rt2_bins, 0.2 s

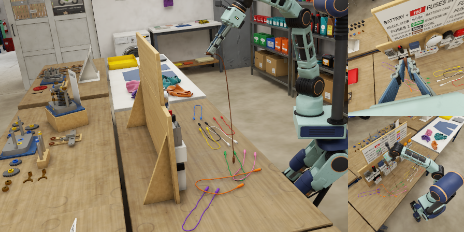R 471 371 573, 58 23 -78, 37 -93 0, 10. Base. Camera 286 1905 855, 22 -91 -34, -97 -20 -10

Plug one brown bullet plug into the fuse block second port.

0 120 111 117 121 146 133 255 128 128 128
